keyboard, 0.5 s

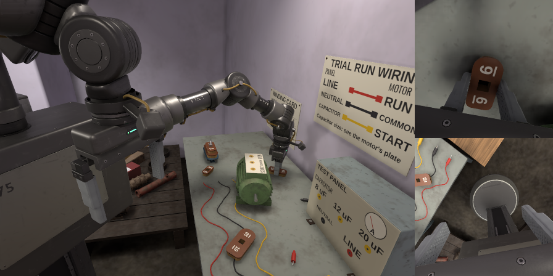R -123 226 295, 0 100 0, -52 0 -85, 110. L 312 582 889, 0 100 0, -48 0 -88, 39. Camera 1400, -1 42 91, 100 2 0

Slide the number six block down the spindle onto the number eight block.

L> a18 r57 w9 e4 x10
